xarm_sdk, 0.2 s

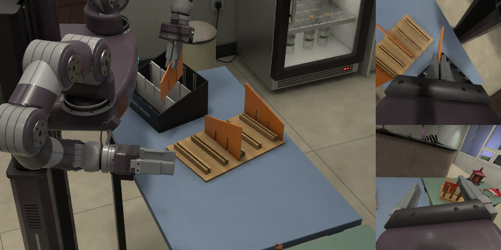R 256 -298 296, 100 0 -7, 3 -91 41, 94. L 229 258 235, -16 -49 -86, -95 31 0, 8. Base. Camera 336 -1413 1187, -3 82 -58, 100 3 0
right.set_servo_cartesian([255.9, -298.4, 296.2, 99.7, -65.1, 81.0])
right.set_gripper_position(850)
left.set_servo_cartesian([229.5, 257.5, 235.1, -179.9, -31.1, -108.3])
left.set_gripper_position(69)
base.move(0.0, 0.0, 0.0)

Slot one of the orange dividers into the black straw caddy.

right.set_servo_cartesian([255.7, -298.8, 296.1, 99.6, -65.1, 80.9])
left.set_servo_cartesian([209.6, 310.3, 233.7, -181.0, -30.6, -123.7])
left.set_gripper_position(1)
base.move(-0.2, 0.1, 0.0)
